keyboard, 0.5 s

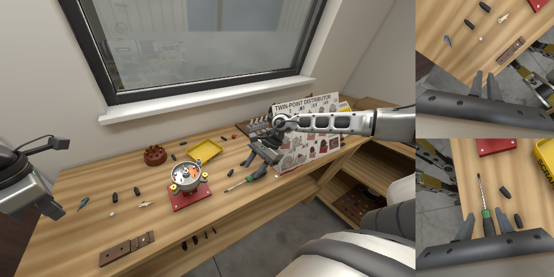R 175 435 358, -37 91 -19, -46 0 89, 46. L -340 318 146, 0 100 0, 83 0 -56, 12. Base. Head -27 38. Camera 506, 0 61 79, 100 0 0

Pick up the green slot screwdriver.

R> f37 s2
